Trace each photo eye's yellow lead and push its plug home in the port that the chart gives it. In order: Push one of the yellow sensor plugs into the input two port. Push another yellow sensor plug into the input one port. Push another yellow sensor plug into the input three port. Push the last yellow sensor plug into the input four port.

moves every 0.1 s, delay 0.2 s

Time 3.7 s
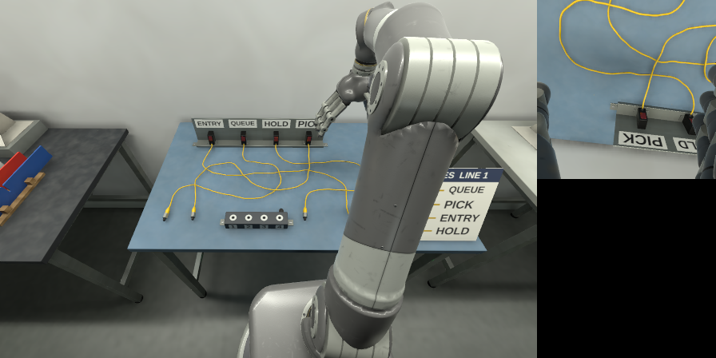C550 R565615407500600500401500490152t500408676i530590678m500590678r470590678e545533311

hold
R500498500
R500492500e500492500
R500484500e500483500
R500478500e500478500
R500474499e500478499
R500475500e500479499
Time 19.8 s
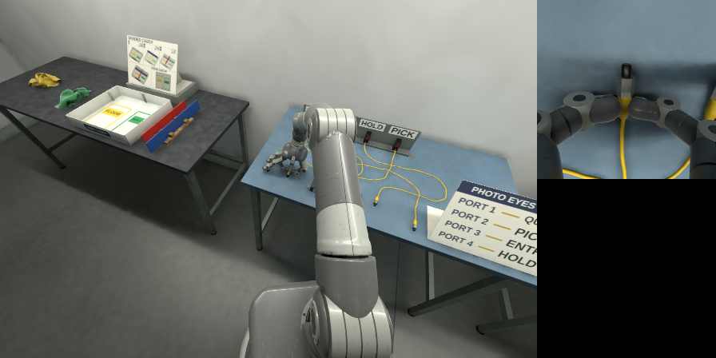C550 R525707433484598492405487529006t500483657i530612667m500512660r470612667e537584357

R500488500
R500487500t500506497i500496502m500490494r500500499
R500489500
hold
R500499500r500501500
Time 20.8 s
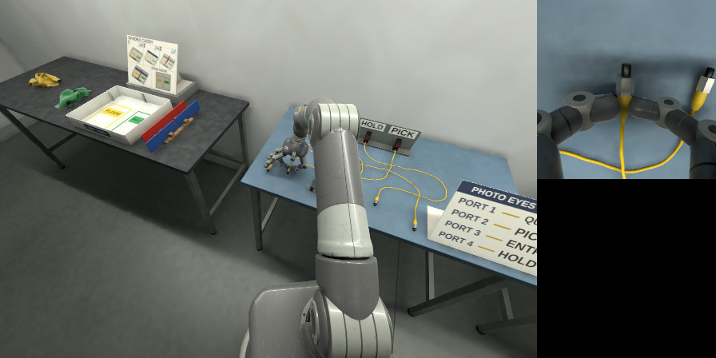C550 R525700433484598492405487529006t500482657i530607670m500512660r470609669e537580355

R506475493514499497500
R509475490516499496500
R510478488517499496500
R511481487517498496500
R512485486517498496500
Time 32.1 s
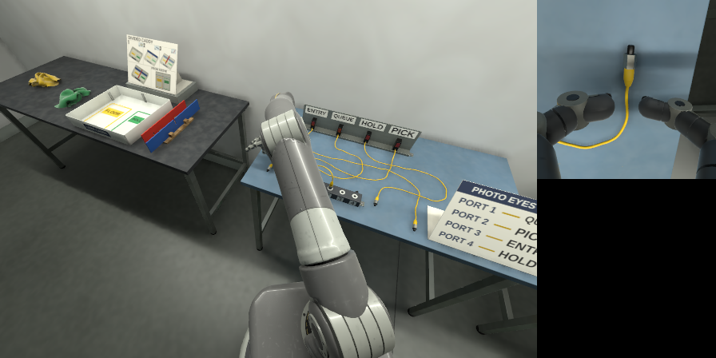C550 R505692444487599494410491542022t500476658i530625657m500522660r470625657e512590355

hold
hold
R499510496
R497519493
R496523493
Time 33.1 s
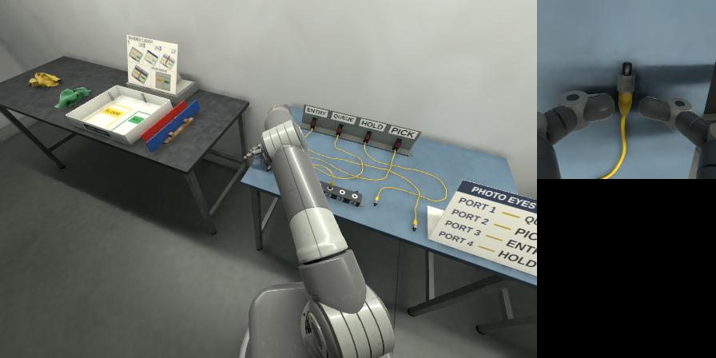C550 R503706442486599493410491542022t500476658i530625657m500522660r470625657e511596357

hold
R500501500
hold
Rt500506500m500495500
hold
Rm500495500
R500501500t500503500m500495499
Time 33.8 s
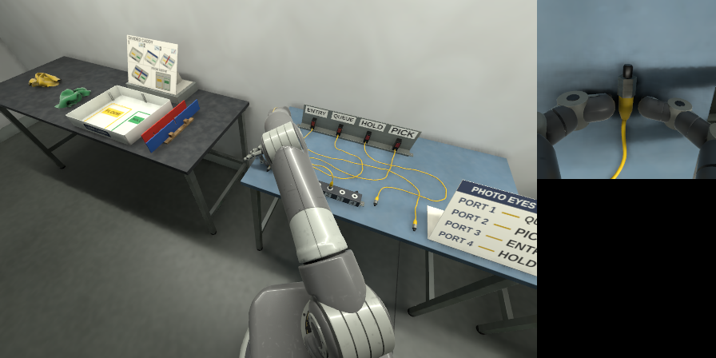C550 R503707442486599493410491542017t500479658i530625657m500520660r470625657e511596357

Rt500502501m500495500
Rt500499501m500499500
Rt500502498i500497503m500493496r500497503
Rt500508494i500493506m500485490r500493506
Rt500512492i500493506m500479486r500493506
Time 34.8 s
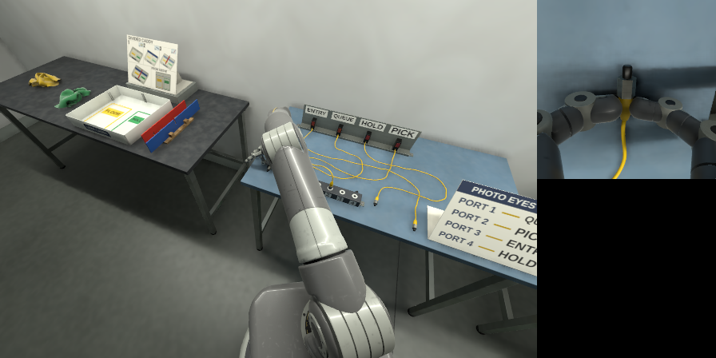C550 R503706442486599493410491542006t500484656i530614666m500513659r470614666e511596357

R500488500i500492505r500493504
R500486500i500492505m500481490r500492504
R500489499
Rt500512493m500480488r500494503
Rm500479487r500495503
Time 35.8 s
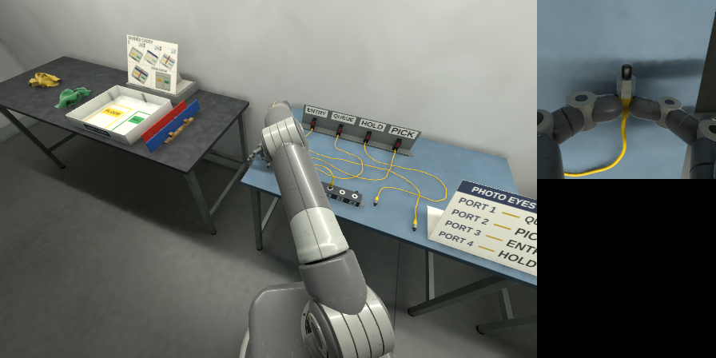C550 R503700442487599494410491543005t500484657i530600675m500512660r470596676e509589354

R511474487514502490500
R514477486516502490500
R515480484516502490500
R516484483516502489500
R516488484516502489500
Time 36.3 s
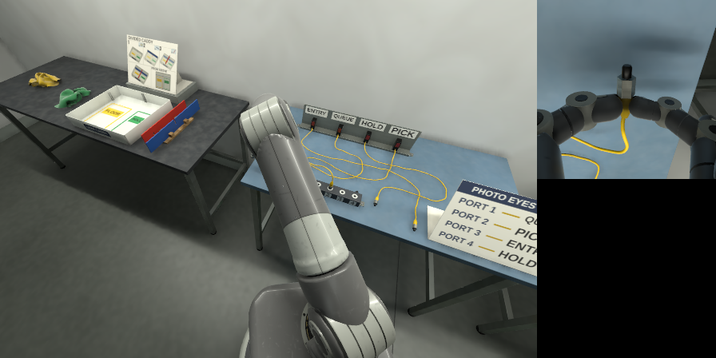C550 R509686437502598520411492544005t500484657i530600675m500512660r470596676e499565337

R516492484515502489500
R517494484515502489500
R517495484516503489500
R517496484516503489500
R517498485516502489500
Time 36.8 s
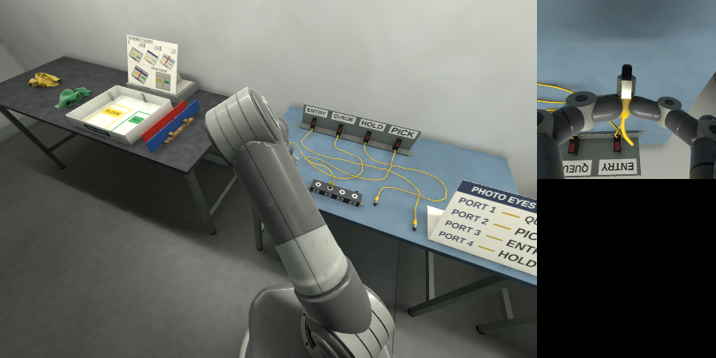C550 R519681428520586547411496546005t500484657i530600675m500512660r470596676e487557321

R519499486516502489500
R519499487516503489500
R519500487516503489500e461533486
R520500487517502489500
R522501487517502488500
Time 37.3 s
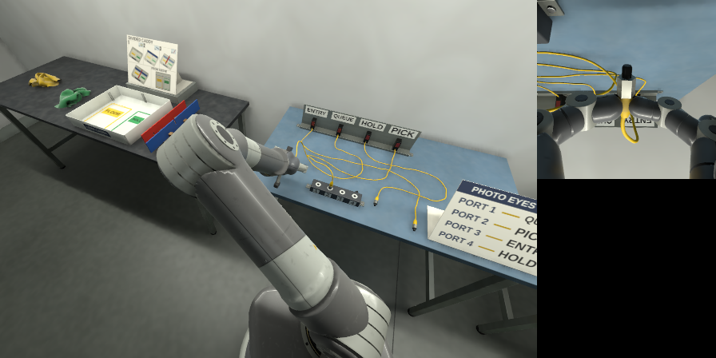C550 R529679421537563568413498549005t500484657i530600675m500512660r470596676e470566312

R522502488516502488500
R523503489517503489500
R526504488517503489500
R527506488516502489500e477574493
R529510489516502489500e490571504
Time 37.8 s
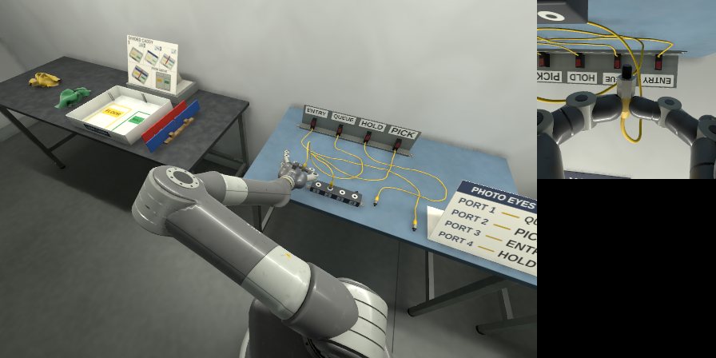C550 R542679415550531581415498553005t500484657i530600675m500512660r470596676e453595307

R531515489516502490500e500563514
R526518491510502493500
R517518494504501497500
R508511497
hold
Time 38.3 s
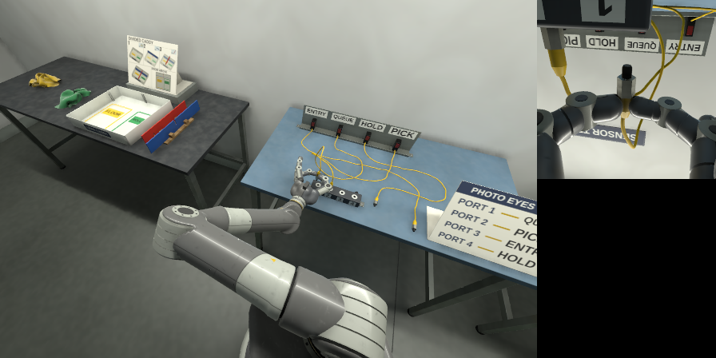C550 R557686409555503584416498555005t500484657i530600675m500512660r470596676e451624311

R501501500
hold
hold
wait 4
R499502499500500499500
R498505498
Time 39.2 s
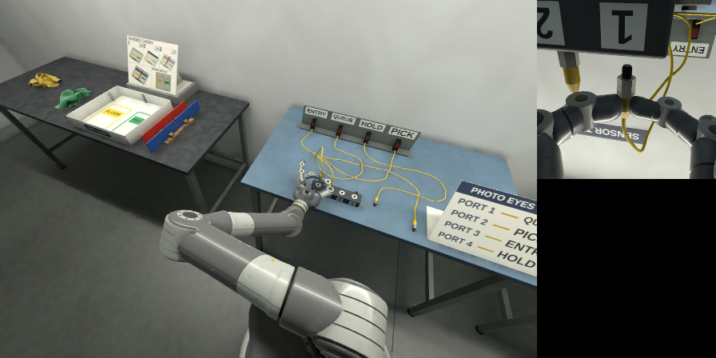C550 R557687409555503583417498555005t500484657i530600675m500512660r470596676e451625311

R499507498500500499500
R500508499
R500507500
R500506500
R500505500e502501504
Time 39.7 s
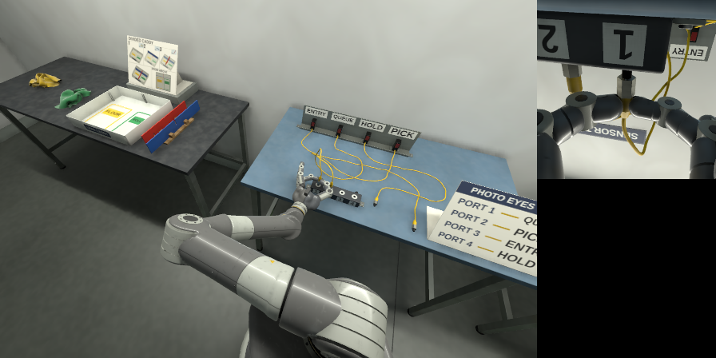C550 R557691408555502583417500555005t500484657i530600675m500512660r470596676e451629311

R500504499e501499503
R500503499e500501500
hold
hold
hold
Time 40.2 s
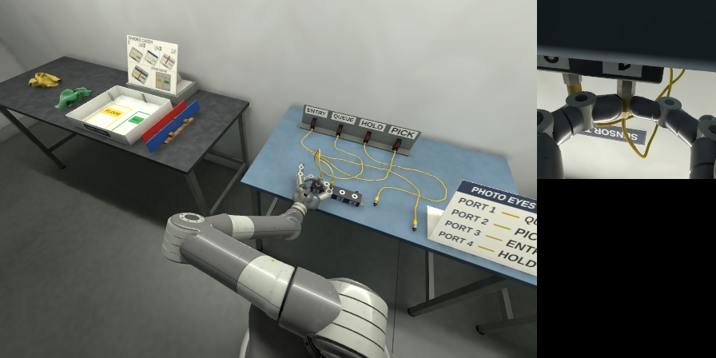C550 R557691408555502583417499555005t500484657i530600675m500512660r470596676e452628311

R500504500
R500505500
R500507500
R500508500
R500509499
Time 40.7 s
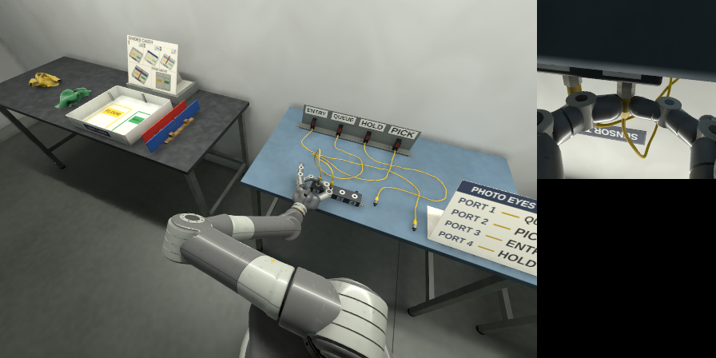C550 R557691409555502583417499555005t500484657i530600675m500512660r470596676e452629312

R500509500
hold
hold
R500504500
R500501500
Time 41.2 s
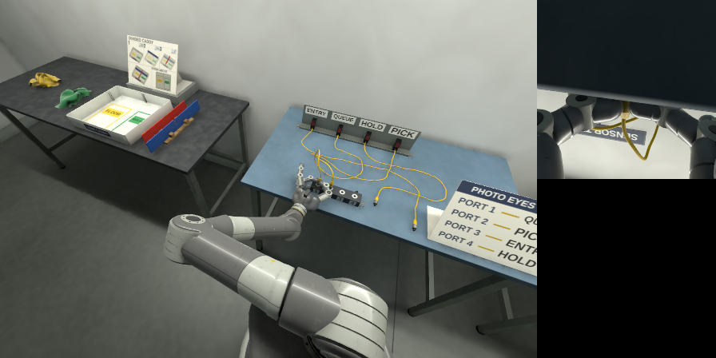C550 R557692409555502583417499555005t500484657i530600675m500512660r470596676e452630312

R500500500
R500499500
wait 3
Rt500510494i500499500m500484491
Rt500503498m500494497
Rt500499500i500501500m500501500
Rt500498500i500501500m500502500
Rt500496500m500503500
Rt500495500m500504500
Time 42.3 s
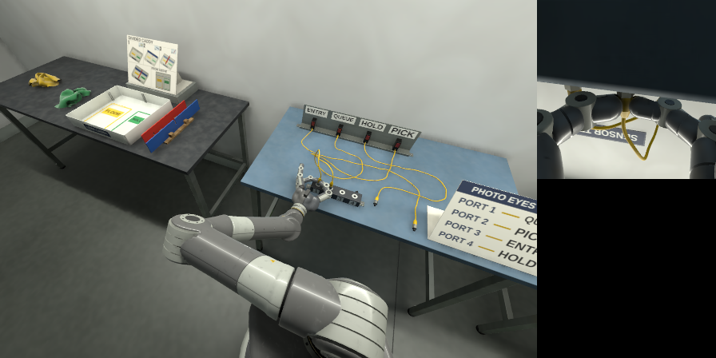C550 R557692408555502583417500555007t500483657i530600674m500514660r470596676e452629311

R500500500m500504500
Rt500498500i500506497r500507497
Ri500513492r500516491
Rt500501500i500513492r500516490
Ri500516488r500513491
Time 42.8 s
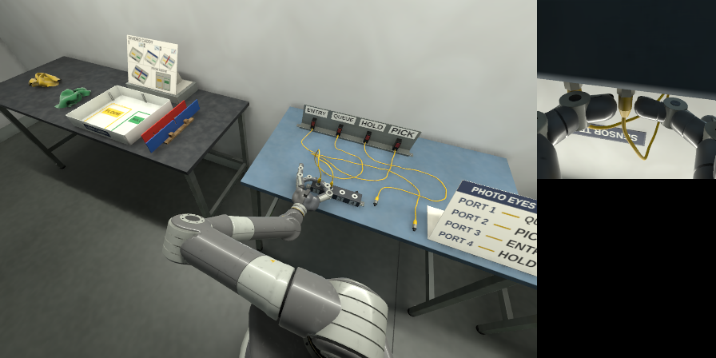C550 R557692408555502583417500555016t500479657i530606672m500518660r470603673e452629311

Ri500513490r500513490
Ri500508494r500512491
R500500499i500505495
R497499495i500503497r500504496
R495498491
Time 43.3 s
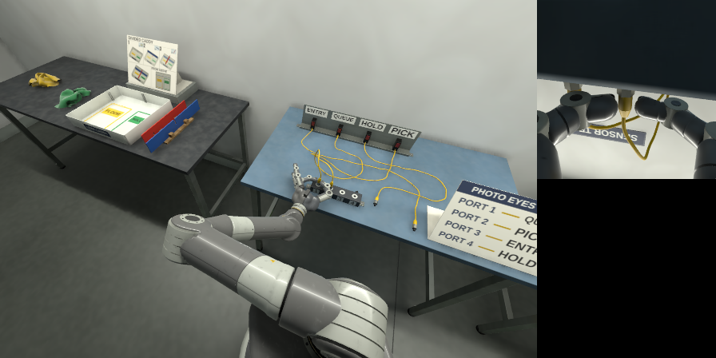C550 R556692408555502583417500555015t500479657i530622659m500518660r470624658e452629311

R496499493r500501499e502486506
R499500498e508477519
Re513476525
Re515477525
Re516478524
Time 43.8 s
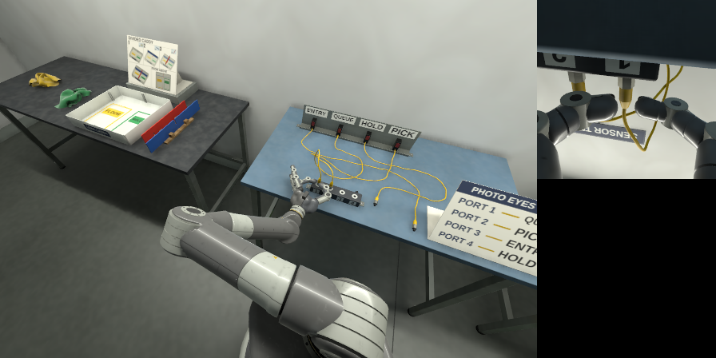C550 R555691405555502583417500555015t500479657i530624657m500518660r470625657e454620316

Re518479524
Re520480524
Re521481523
Re522481522
Re522481521
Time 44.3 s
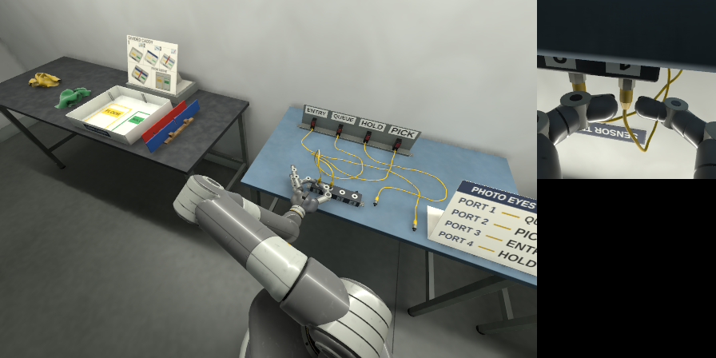C550 R555691405555502583417500555015t500479657i530624657m500518660r470625657e464609329

Re523484520
Re525486520
Re526487519
Re525488517
Re527489517
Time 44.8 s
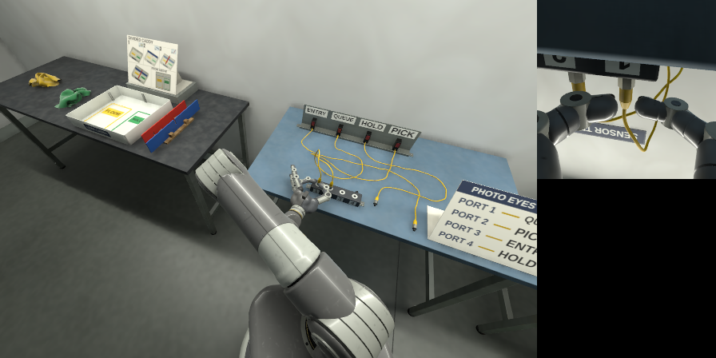C550 R555692406555502583417499555015t500479657i530624657m500518660r470625657e477600340

Re529489517
Re529491516
Re529493515
R500500500e530493514
R500500499499499500500t500497501m500504500e530493512
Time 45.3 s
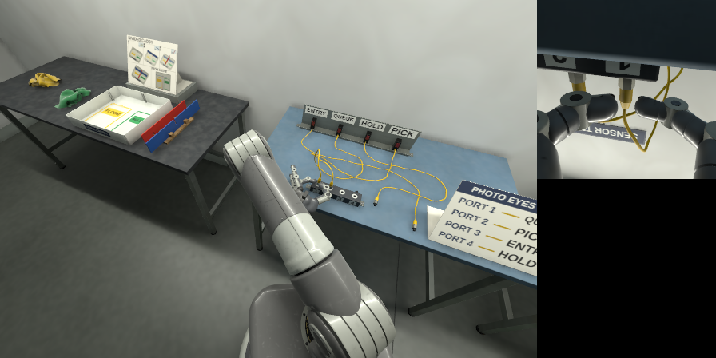C550 R555692406555502583417499555015t500479657i530624657m500518660r470625657e492594349

R498495492495498501500t500491501m500509500e523480504
R496489483490497503500m500508500
R502483480485496505500t500494500e517448484
R511480483482495506500e520438476
R518480485481495506500e523436469
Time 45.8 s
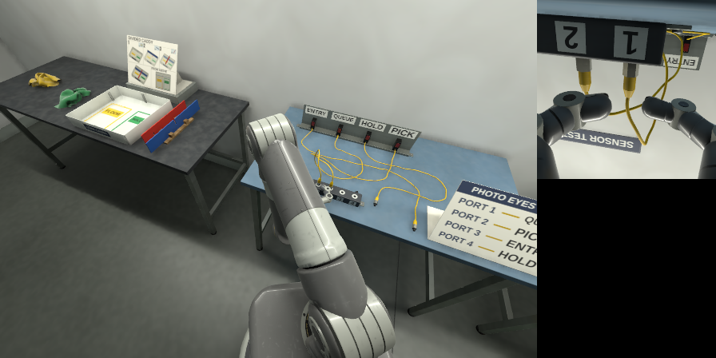C550 R555686399551520584414505551031t500472658i530624657m500526660r470625657e505579349

R521483487480496507500e526438463
R523485490479496507500e528442459
R523487492479495507500
R523490492480495507500e543454458
R523492493480496507500e541463459
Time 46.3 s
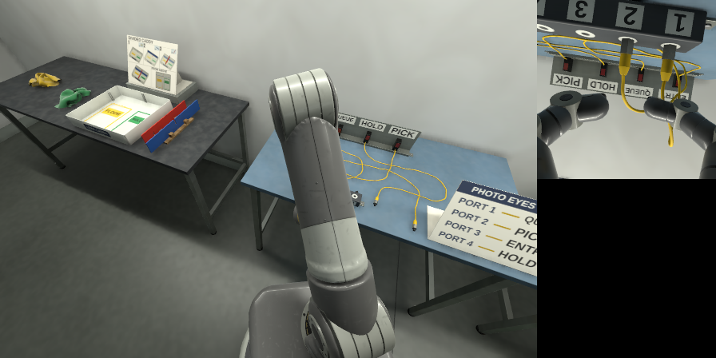C550 R567679393539555574409512539032t500471658i530624657m500527660r470625657e519548330

R522493494480496507500e533471463
R521493494480495507500e528478470
R520495495481496507500e525486478
R519496497483496506500
R518497497484496505500
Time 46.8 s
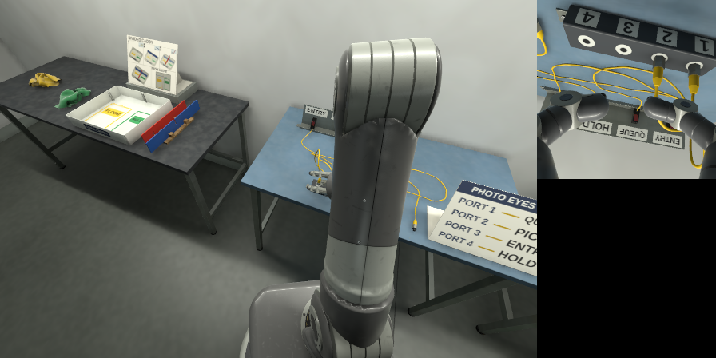C550 R578677389526581552404513526032t500471658i530624657m500527660r470625657e536534313

R517498497485497505500
R517499497486497505500
R517499497486497505500
R518499497484497506500
R521500496481495507500
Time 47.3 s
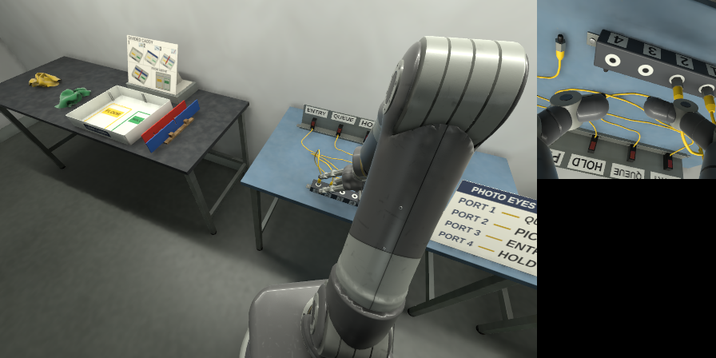C550 R586676386517593532402512517032t500471658i530624657m500527660r470625657e551533309

R526501495478494508500
R529502494476494508500
R531503493475494508500
R533504491475494508500
R536506490477495507500
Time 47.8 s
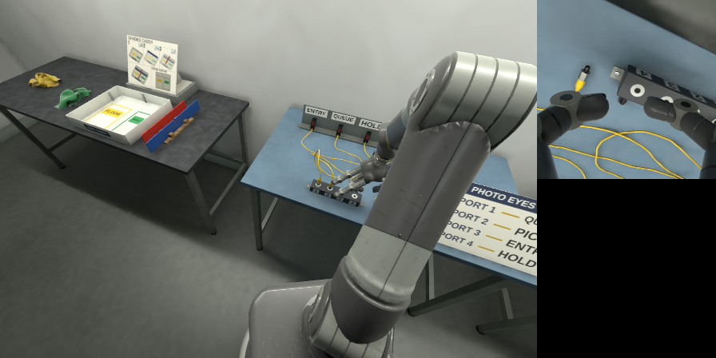C550 R603676380501599488400501501032t500471658i530624657m500527660r470625657e566543319

R541510488481496505500
R544513486486497504500
R546517484492498502500
R547520484
R544524485
